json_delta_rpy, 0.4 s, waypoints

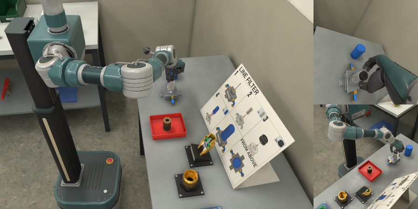R 504 90 119, 0 0 -100, 48 88 0, 40, tips 15 20 125, 24 74 126, 6 74 125, -10 40 66, -22 39 60. Base. Camera 425 -958 968, 1 71 -70, 100 0 1

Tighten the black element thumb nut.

{"arm": {"position": {"x": -0.3, "y": 0.3, "z": 0.0}, "rotation": {"roll": 0.0, "pitch": 0.1, "yaw": -0.2}, "grip": 0.09, "thumb": {"thumb_x": -0.9, "thumb_y": 13.8, "thumb_z": 0.0}, "index": {"index_x": 0.0, "index_y": -15.3, "index_z": 0.1}, "middle": {"middle_x": 0.0, "middle_y": -13.5, "middle_z": 0.1}, "ring": {"ring_x": 0.0, "ring_y": 0.1, "ring_z": 0.1}, "little": {"little_x": 0.6, "little_y": 0.3, "little_z": -0.9}}, "base": {"forward": -0.4, "left": -0.6, "turn_left": 0.0}}
